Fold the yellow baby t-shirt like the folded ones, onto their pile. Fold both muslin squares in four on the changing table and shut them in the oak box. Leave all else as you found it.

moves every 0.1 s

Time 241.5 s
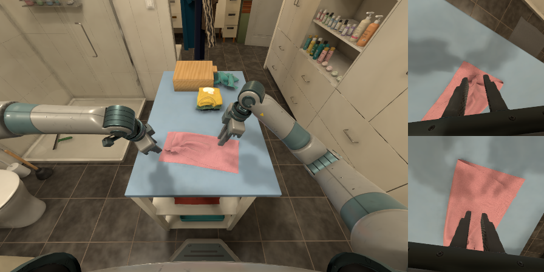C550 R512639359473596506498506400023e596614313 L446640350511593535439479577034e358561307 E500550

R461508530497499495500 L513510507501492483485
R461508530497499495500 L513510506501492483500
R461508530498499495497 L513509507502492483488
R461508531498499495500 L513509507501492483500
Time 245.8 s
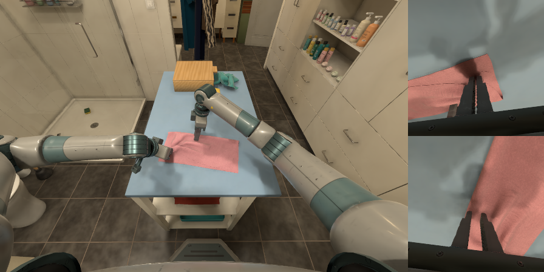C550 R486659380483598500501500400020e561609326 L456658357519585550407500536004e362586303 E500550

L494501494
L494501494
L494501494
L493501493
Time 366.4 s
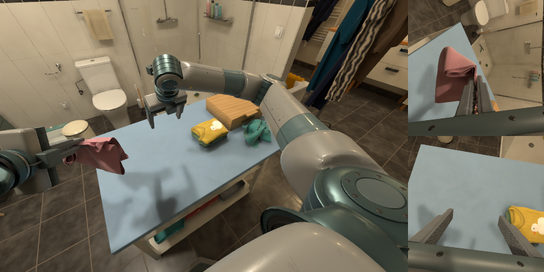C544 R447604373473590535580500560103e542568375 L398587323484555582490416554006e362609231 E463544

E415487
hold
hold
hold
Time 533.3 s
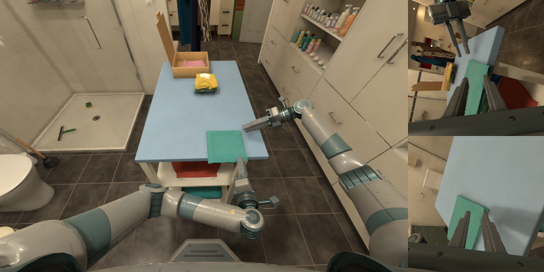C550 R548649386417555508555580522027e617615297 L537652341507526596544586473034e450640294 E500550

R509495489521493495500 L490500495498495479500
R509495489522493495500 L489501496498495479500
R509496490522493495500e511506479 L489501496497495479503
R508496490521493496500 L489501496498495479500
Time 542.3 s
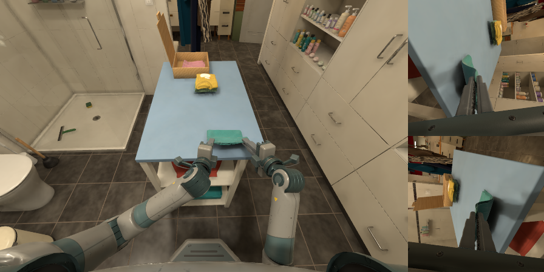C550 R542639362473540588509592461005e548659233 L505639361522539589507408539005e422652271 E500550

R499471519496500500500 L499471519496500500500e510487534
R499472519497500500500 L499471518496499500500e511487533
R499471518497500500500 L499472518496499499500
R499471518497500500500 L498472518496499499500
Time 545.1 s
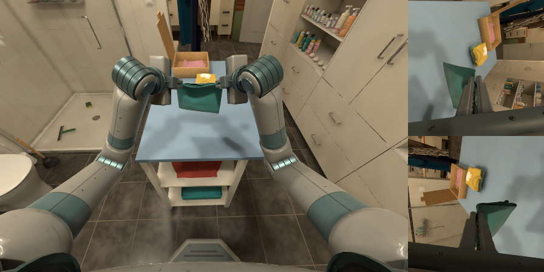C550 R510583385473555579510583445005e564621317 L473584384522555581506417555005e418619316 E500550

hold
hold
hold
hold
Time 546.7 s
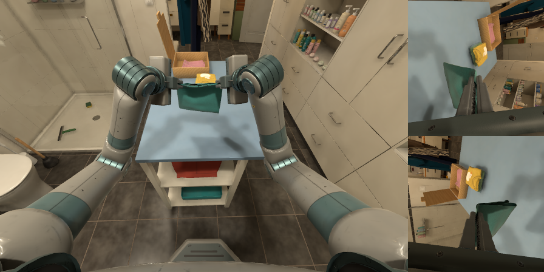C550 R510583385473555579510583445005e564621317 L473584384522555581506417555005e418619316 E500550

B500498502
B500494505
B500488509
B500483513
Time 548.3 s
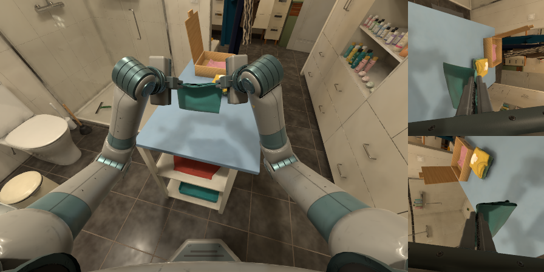C550 R510583385473555579510583445005e565621317 L473584384522555581506417555005e419619316 E500550

B503434554
B503431555
B504428557
B504426559
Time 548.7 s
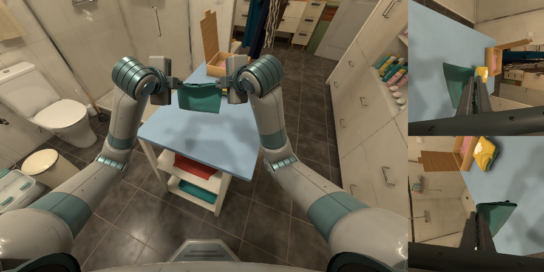C550 R510583385473555579510583445005e565621317 L473584384522555581506417555005e419619316 E500550

B504425561
B504423562
B505422563
B505421563
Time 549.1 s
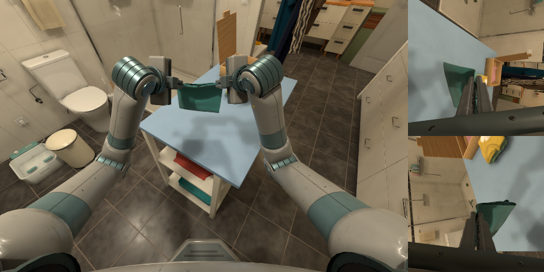C550 R510583385473555579510583445005e563621316 L473584384522555581506417555005e417619318 E500550

B505421563
B504420564
B505420565
B505420565
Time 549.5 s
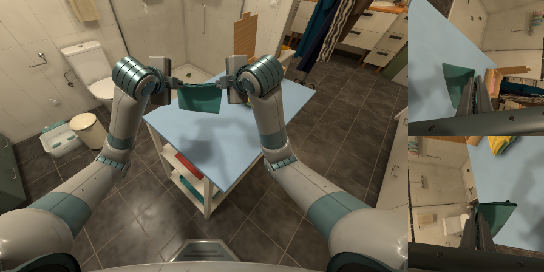C550 R510583385473555579510583445005e562621316 L473584384522555581506417555005e416619318 E500550

B505420564
B504421563
B504422562
B504424561
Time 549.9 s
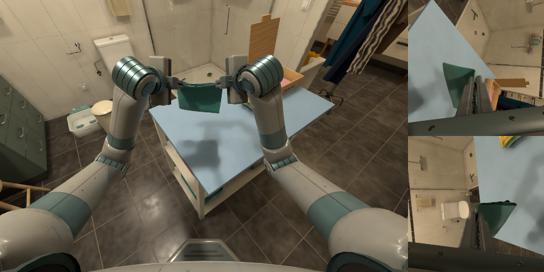C550 R510583385473555579510583445005e562621316 L473584384522555581506417555005e416619318 E500550

B504425560
B504427559
B504429557
B504432555
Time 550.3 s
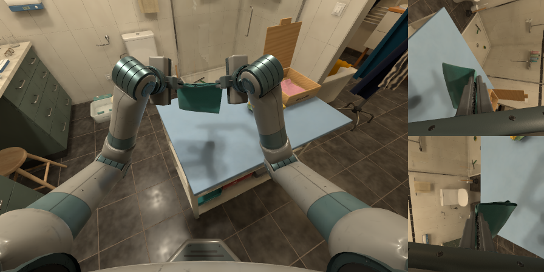C550 R510583385473555579510583445005e562621316 L473584384522555581506417555005e416619317 E500550

B503434552
B503437550
B502440548
B502444546
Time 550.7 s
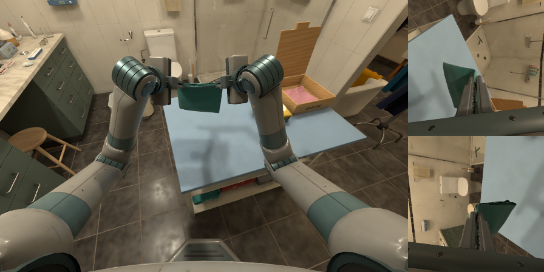C550 R510583385473555579510583445005e564621317 L473584384522555581506417555005e418619316 E500550

B502447542
B502451539
B502455536
B501459533
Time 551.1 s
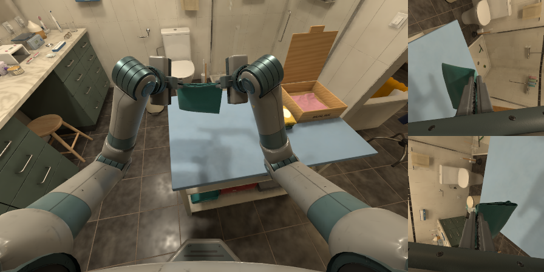C550 R510583385473555579509583445005e563621316 L473584384522555581506417555005e417619317 E500550

B501463530
B501467527
B501472523
B500476519
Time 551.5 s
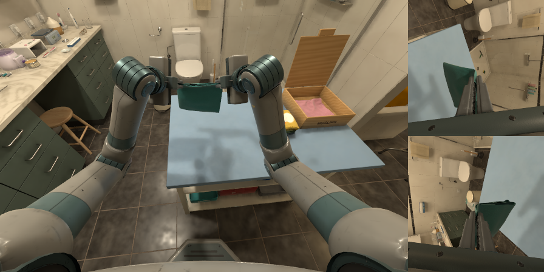C550 R510583385473555579509583445005e563621317 L473584384522555581506417555005e417619316 E500550

B500481515
B500486511
B500491507
B500495504
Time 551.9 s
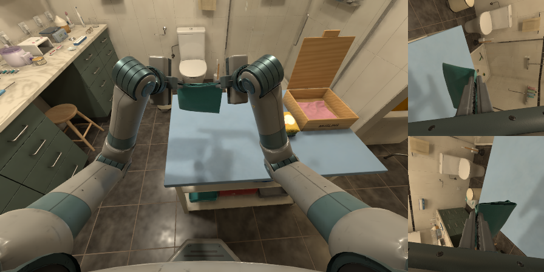C550 R510583385473555579509583445005e564621317 L473584384522555581506417555005e418619316 E500550

B500496502
B500493500
B500487500
B500479500
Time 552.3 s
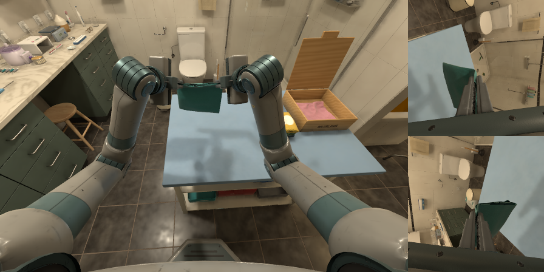C550 R510583385473555579510583445005e565621317 L474584384522555581506417555005e419619316 E500550

B499472500
B499465499
B499459499
B500453499
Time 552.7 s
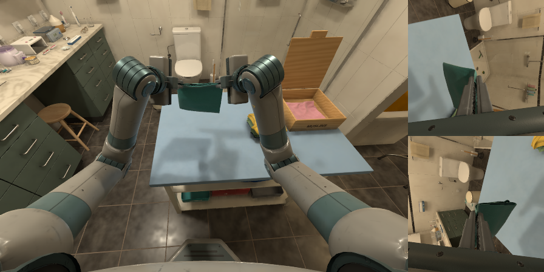C550 R510583385473555579510583445005e562621317 L474584384522555581506417555005e416619316 E500550

B499448500
B499443500
B499439500
B499435499
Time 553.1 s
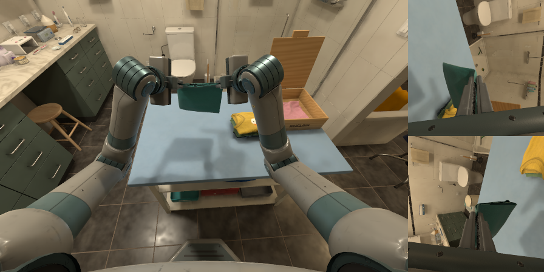C550 R510583385473555579510583445005e561621317 L473584384522555581506417555005e415619316 E500550

B499431499
B499428499
B499426499
B498424499
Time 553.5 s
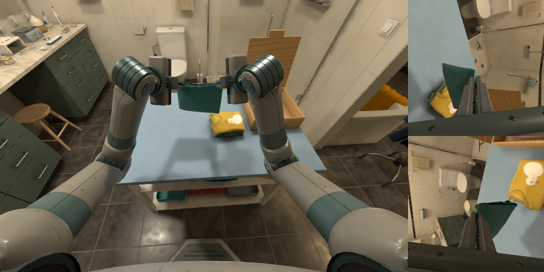C550 R510583385473555579510583445005e560621317 L473584384522555581506417555005e414619316 E500550

B498423500
B499422500
B499422499
B499423499
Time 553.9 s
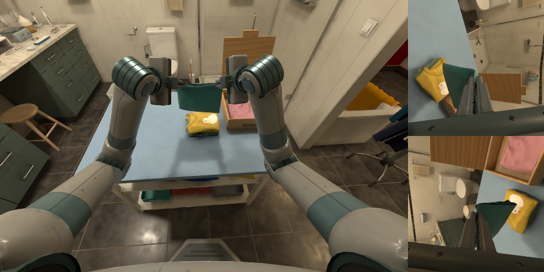C550 R510583385473555579510583445005e560621317 L473584384522555581506417555005e414619316 E500550

B498425499
B499427499
B499429499
B499432500
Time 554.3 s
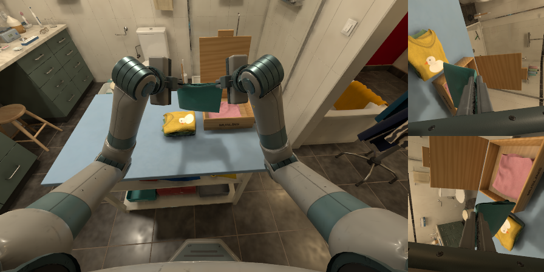C550 R510583385473555579510583445005e560621317 L473584384522555581506417555005e414619316 E500550

B498436500
B499441500
B499446499
B499451499
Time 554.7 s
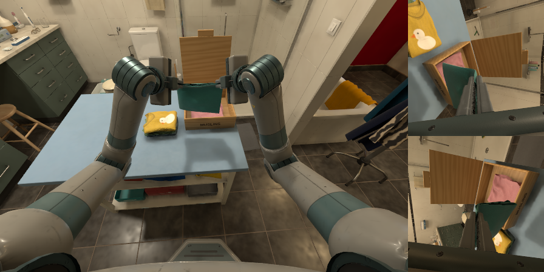C550 R510583385473555579509583445005e564621317 L473583384522555581506417555005e418619316 E500550

B499456499
B500462500
B500469500
B500476500
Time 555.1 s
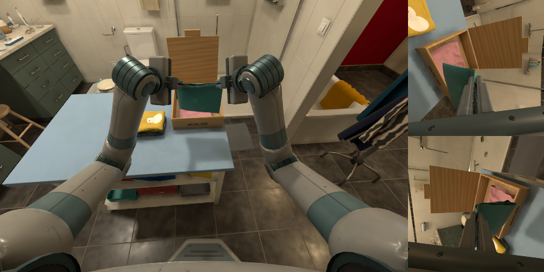C550 R510583385473555579509583445005e562621317 L473584384522555581506417555005e416619316 E500550

B499482500
B499489500
hold
hold
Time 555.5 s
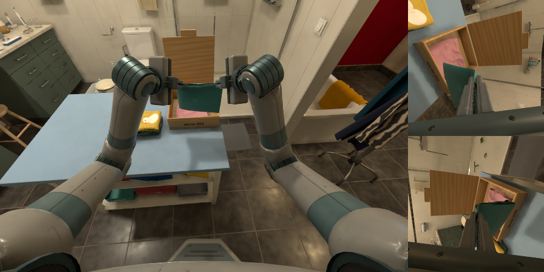C550 R510583385473555579509583445005e563621317 L473583384522555581506417555005e418619316 E500550

hold
hold
hold
hold
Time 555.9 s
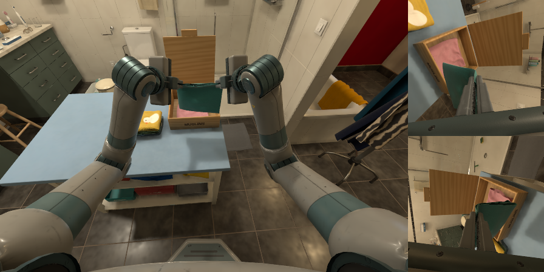C550 R510583385473555579510583445005e564621317 L473584384522555581506417555005e418619316 E500550

hold
hold
hold
hold
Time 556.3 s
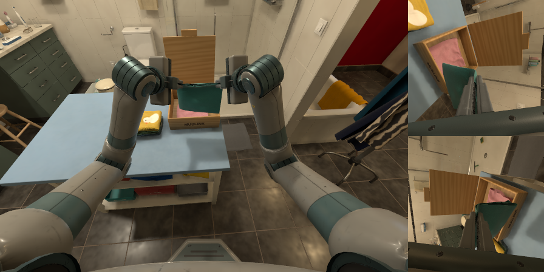C550 R510583385473555579510583445005e564621317 L473584384522555581506417555005e418619316 E500550

hold
hold
hold
hold
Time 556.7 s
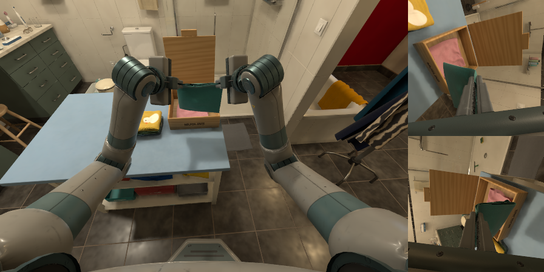C550 R510583385473555579510583445005e564621317 L473584384522555581506417555005e418619316 E500550

hold
hold
hold
hold
hold
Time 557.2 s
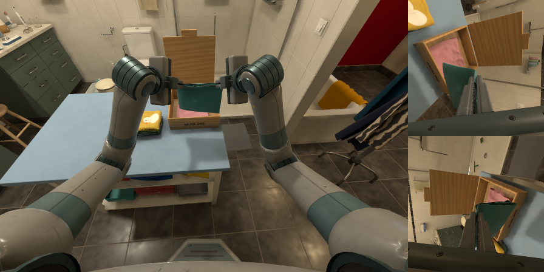C550 R510583385473555579510583445005e564621317 L473584384522555581506417555005e418619316 E500550

hold
hold
hold
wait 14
B502500501
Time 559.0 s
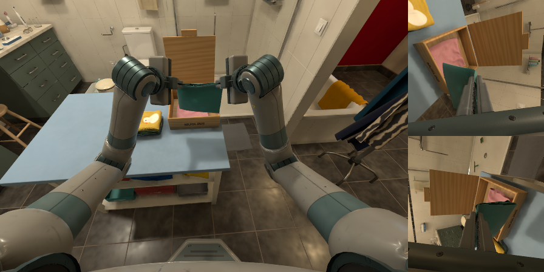C550 R510583385473555579510583445005e564621317 L473584384522555581506417555005e418619316 E500550

B509500504
B522500509
B534500514
B542501517
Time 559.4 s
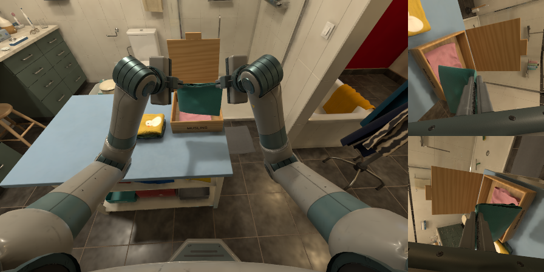C550 R510583386473555579510583445005e565621316 L473583385522555581506417555005e419619316 E500550

B543501517
B537501514
B525500510
B511500505
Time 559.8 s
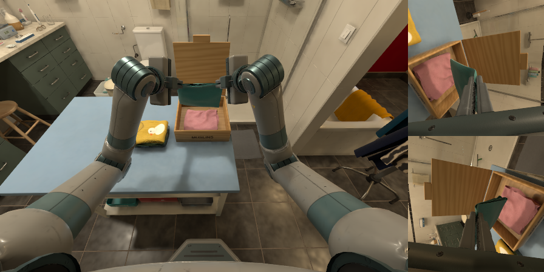C550 R510584384473556578510583445005e564621315 L473584383522556580506417556005e418619314 E500550

hold
hold
hold
hold
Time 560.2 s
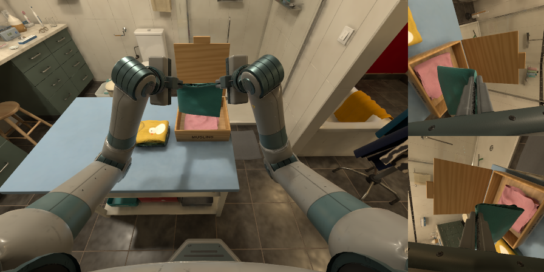C550 R510583385473555579510583445005e564621318 L473583384522555581506417555005e418619317 E500550

hold
hold
hold
hold
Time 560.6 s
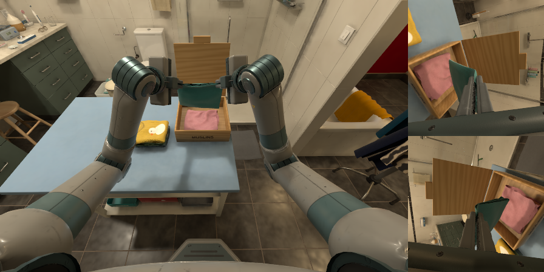C550 R510583384473555579510583445005e564621317 L473584384522555581506417555005e418619316 E500550

hold
hold
hold
hold
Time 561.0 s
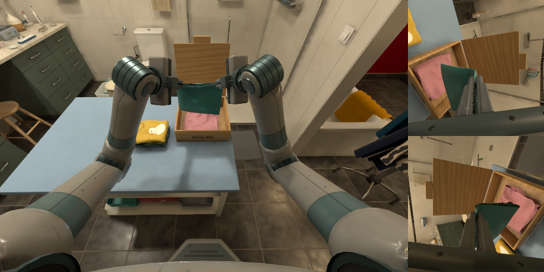C550 R510583385473555579510583445005e564621317 L473584384522555581506417555005e418619316 E500550

hold
hold
hold
hold
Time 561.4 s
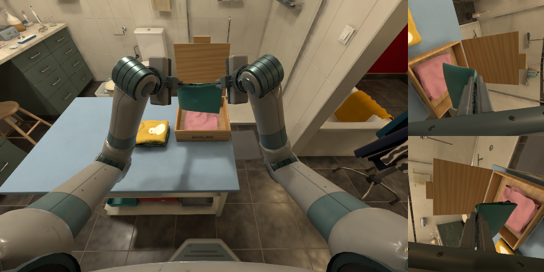C550 R510583385473555579510583445005e564621317 L473584384522555581506417555005e418619316 E500550

hold
hold
hold
hold
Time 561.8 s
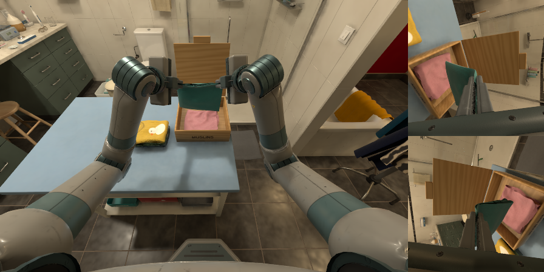C550 R510583385473555579510583445005e564621317 L473584384522555581506417555005e418619316 E500550

hold
hold
hold
hold
